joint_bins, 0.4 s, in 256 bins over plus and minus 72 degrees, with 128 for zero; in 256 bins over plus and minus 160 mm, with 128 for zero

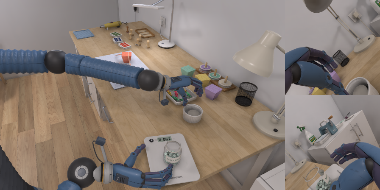R joints 23 44 -17 124 -14 -64 140, 773 -377 100, 92 32 -21, 33 -94 1, 106, tips 15 -19 141, 23 102 142, 6 102 142, -11 103 137. L joints 86 2 -76 60 12 -53 67, 1055 -181 117, 53 -7 -84, -84 11 -54, 63, tips 15 -2 143, 23 -81 143, 6 -80 142, -11 -80 138. Torso joints 229. Camera 555 -746 680, 34 73 -60, 91 -42 0

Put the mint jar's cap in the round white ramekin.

125 133 133 136 134 124 128 234 128 128 128 128 128 128 128 128 128 128 128 128 130 134 130 146 131 115 128 137 128 127 129 128 128 128 128 128 128 128 128 128 128
